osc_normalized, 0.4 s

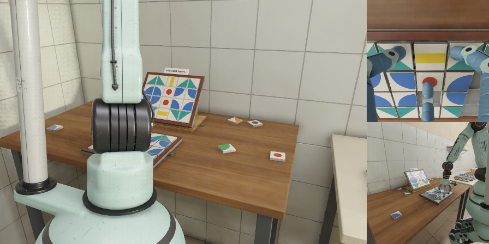R 213 193 43, 0 0 -100, 51 86 0, 66, tips 0 -42 147, 35 21 147, -35 21 146. Base. Camera -494 -351 471, 85 38 -37, 40 -92 -1

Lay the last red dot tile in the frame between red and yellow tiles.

[0.220, -0.551, 0.047, -0.003, -0.004, 0.031, 0.06, 0.000, 0.000, 0.000, 0.000, 0.000, 0.000, 0.000, 0.000, 0.000, 0.000, 0.000, 0.000]
